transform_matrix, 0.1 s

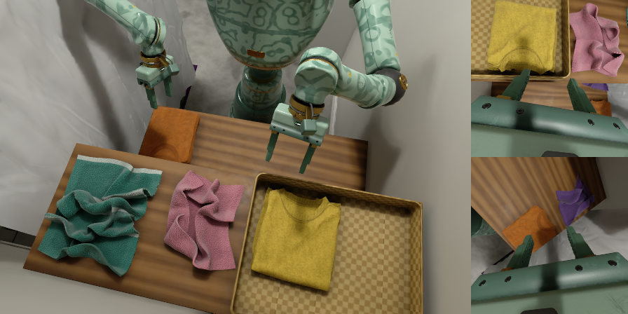R 403 -226 380, 37 8 -93, 91 -24 34, 61. L 559 180 532, 59 -5 -80, -9 -100 0, 69. Base. Camera 833 162 1202, -35 -13 -93, -29 96 -3
right matrix: 0.193 0.908 0.371 0.403 0.969 -0.237 0.077 -0.226 0.158 0.344 -0.926 0.380; gripper: 0.061
left matrix: 0.799 -0.092 0.594 0.559 -0.076 -0.996 -0.053 0.180 0.596 -0.003 -0.803 0.532; gripper: 0.069
base: 0.000 0.000 0.000

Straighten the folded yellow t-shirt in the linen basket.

right matrix: 0.193 0.908 0.371 0.403 0.969 -0.237 0.076 -0.227 0.157 0.345 -0.925 0.380
left matrix: 0.819 -0.104 0.565 0.537 -0.087 -0.995 -0.058 0.175 0.567 -0.002 -0.823 0.523
